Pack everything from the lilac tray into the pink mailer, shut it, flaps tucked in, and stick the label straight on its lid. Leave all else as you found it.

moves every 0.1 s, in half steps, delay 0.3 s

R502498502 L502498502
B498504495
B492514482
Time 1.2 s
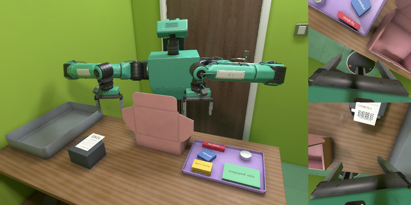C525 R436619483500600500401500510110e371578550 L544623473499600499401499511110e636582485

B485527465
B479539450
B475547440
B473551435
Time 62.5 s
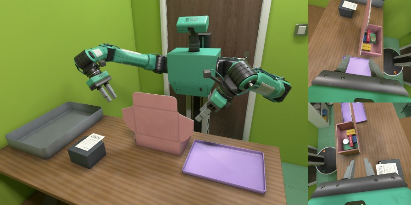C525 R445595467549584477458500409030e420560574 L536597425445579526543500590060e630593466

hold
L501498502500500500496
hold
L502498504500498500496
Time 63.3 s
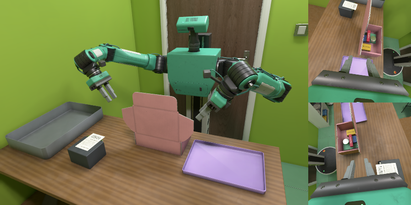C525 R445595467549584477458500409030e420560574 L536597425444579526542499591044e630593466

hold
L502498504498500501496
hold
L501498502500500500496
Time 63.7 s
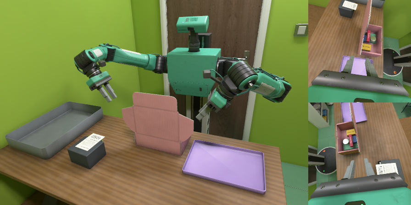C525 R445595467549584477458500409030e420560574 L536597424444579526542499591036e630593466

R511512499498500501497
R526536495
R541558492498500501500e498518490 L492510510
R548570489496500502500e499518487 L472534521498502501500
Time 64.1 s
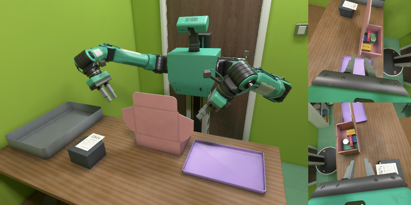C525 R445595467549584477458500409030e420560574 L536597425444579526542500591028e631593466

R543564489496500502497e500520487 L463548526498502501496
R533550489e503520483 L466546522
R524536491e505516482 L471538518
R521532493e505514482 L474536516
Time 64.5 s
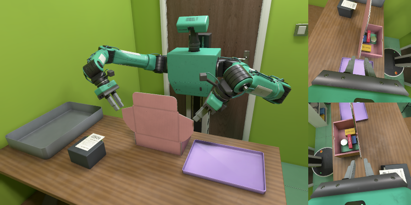C525 R454608465548584475458498409024e420563574 L533601427444579526543500590024e630595466

R515526495 L482528513
R508512498 L490514507
L497500503500500500497
hold
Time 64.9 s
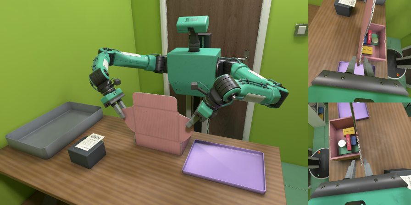C525 R459617463548584475458497409024e420566571 L526610430444579526543500590024e629600466

R502498504500500500493
L503498501500500500493
R501498502500500500493
L501498502500500500495
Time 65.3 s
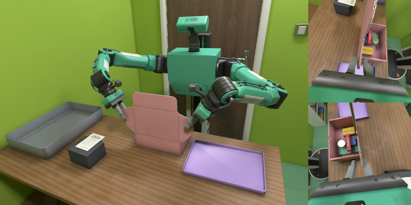C525 R459618462548584475458497409024e420566570 L526611431444579526543500590021e628601466

R501498502500500500496
L502498504498500501497
R502498504500500500497
L501498502500500500497
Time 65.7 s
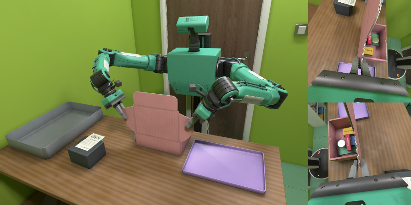C525 R459618462548584475458497409004e420567570 L526611431444579526543500590008e628601466

hold
R501498502498500501504
L501498502502498499504
hold
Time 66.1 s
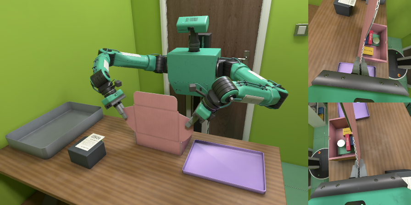C525 R459618462549584475457498410002e420567570 L526611431444579526543501590002e628601466

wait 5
R503496503
L500498504
hold
hold
R506496508498516501500 L502498508500484500500
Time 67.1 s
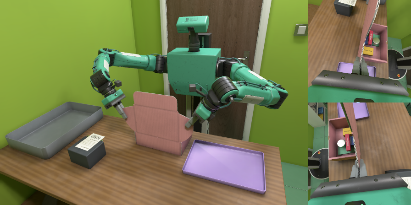C525 R459618462548584475457498410002e420566570 L526611431444579525542501591002e628601466

R511498515497534499500 L504498514500468500500
R515498519497544499500e493470536 L505498520500456500500
R517498518499548498500e500460533 L503500521502450499500
R521498517499554498500e509450529 L503500521502446499500
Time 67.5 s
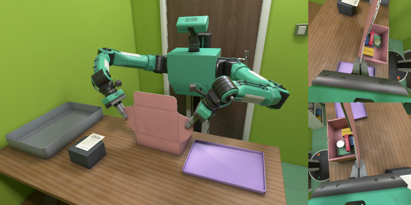C525 R460618463546584471450498413002e419566572 L526611431442579521535501594002e630601466

R524500518499556498500e511454524 L500500520502444499500
R525500517501556497500e510468513 L497500521501442497500
R526500512501556497500e510480502 L495500522501442497500
R527500510501556497500e511488491 L492500521501444497500
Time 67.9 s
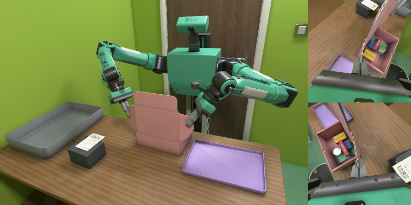C525 R463618467533583455422497438002e419557581 L527611435437578498498501600003e641601468

R528502507501556497500e519480480 L491500519502444499500
R528502505501556497500e525478469 L489500520502444499500
R528502503501556497500e530482460 L487500519499444498500
R529504500499556498500e540476453 L487500519497444499500
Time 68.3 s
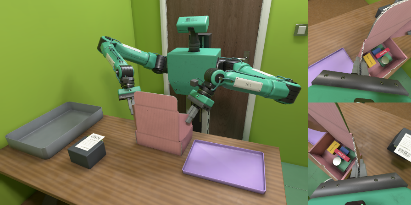C525 R467618469512582445403498476002e421551583 L526611439444578473457501590003e644598469

R529506502496554500500 L486502522495446503500
R528512505487550501500 L489504525488450508500
R528516507480544505500 L494510529482458513500
R526522512472536506500 L497514532474466516500
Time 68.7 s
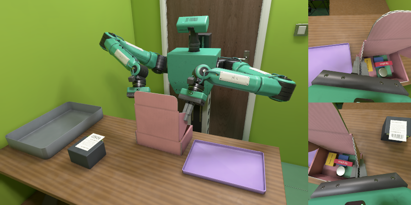C525 R472618470488581443402499518002e427545577 L524612443460577451423501564003e636593467

R522526514468528508500 L500520533469474519500
R516530517465516510500e503538454 L503524531464484519500e490524498
R513532518464506512500e491556456 L507528530462494518500e500528500
R510534517465500514500e489564457 L508530527461500516500e505536502
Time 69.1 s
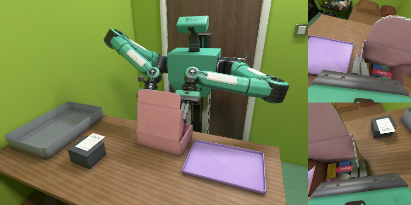C525 R478620471465568435412500547003e437540568 L523614448470563429407498538003e628594466

R509534514465498514500e484580457 L507532525462502513500e503540503
R506530513469496514500e477588464 L507530521466504511500e505534502
R502526510475492514500e477580478 L505526515470506507500
R502520508484492512500e477564489 L505520511476508500500
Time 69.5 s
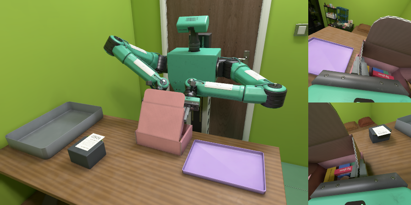C525 R480626474456546423414504551003e438548559 L525619453467539414406494533003e628600466

R501514506491492509500e481542498 L503514507483508497500
Re488520503
R502504504 L498504501
L498502501500500496500
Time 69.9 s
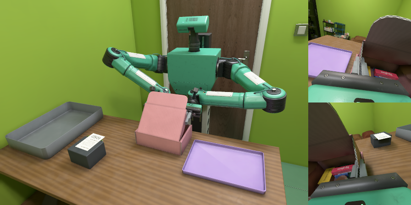C525 R480631476455523414412503547003e434564553 L527624456461515409408495539003e630606466

hold
L499498503500500500500
hold
L498498501
hold
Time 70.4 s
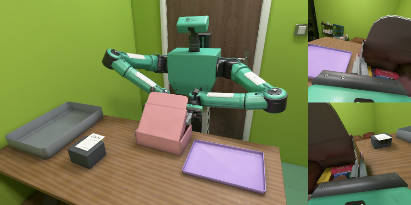C525 R480631477455522413411502546002e433566553 L527625457459513410409496541003e632607466

L501498502500500500500
hold
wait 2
L501498502500500500500
hold
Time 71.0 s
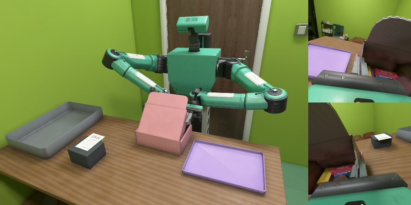C525 R480631477456522413411502546002e433566553 L527625457459513410409494541002e632607467

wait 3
L501498502500500500522
hold
hold
R503502503502498499500
L504498514498500496500
L514494540498498492500
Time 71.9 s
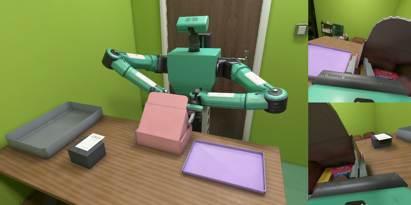C525 R480631477456522413411502546002e433566553 L527625457459513410409494541024e633607467

R501502502 L522482558501504488503e497488499
L524464553505514482500e521462502
L523446536507522472505e544432504
Re495506504 L520432524512528464500e562414511
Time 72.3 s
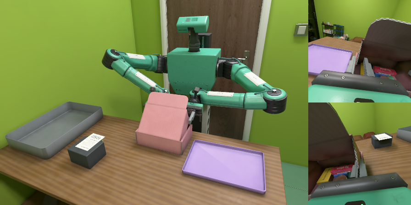C525 R480631477456522413411502545002e433566553 L529624462459514410409498541024e632607467

L515424517514534458505e575408520
L515422517514536458500e574406527
L516428517514536458505
L512430516514534458500
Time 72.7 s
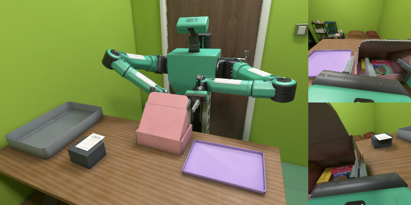C525 R480631477456522413411502545002e433566553 L534612469449530419419514557037e640595467

L505438515516536458506
L495446513515536456500
L484456509513536457505
L470468507513536457500
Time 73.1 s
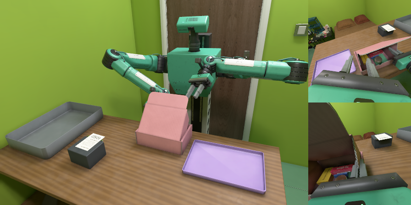C525 R480631477456522413411502545002e433566553 L536597473443553437443530577048e653577474

L459480501513536457505
L448492497513536457500
L439500493513536457505
L431504490512536459500
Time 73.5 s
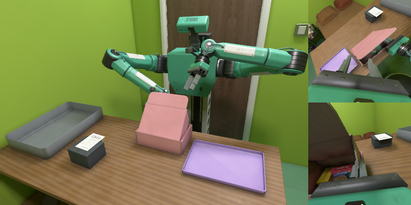C525 R480632477456522413411502545002e433566553 L532589474450576458476535591058e649566475

L427506490512534459505
L427508490511534457500e369480503
L433506489510532460503
L447504489509528467500
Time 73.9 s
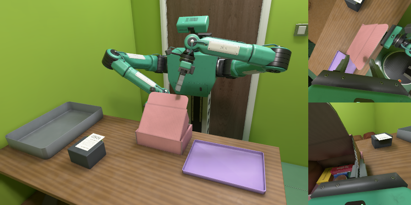C525 R480632477456522413411502545002e433566553 L519589471468592477511528595068e628561472

L462502493507520477500
L479500497503512488500
L491500500499506494500
L500500500499502498500
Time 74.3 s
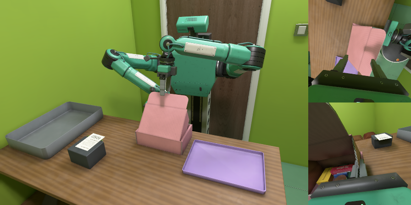C525 R480632477456522413411502545002e433566553 L505591469491599489538513591071e602557474

hold
hold
hold
L512532512500502500500
